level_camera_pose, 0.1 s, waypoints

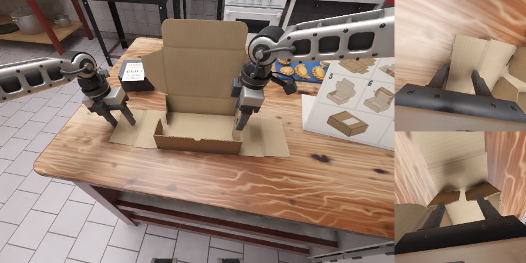R 123 389 372, -9 100 4, -10 3 -99, 75. L -242 452 400, 21 98 -2, 97 -22 -9, 56. Base. Head 0 52. Camera 473, 0 78 62, 100 0 0
R531597343491600504490503401075 L439613350521598498597478491056 B500500500 E500500

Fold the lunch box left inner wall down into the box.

R532603342493600500491499400078 L441610350530595497595470491056 E500499
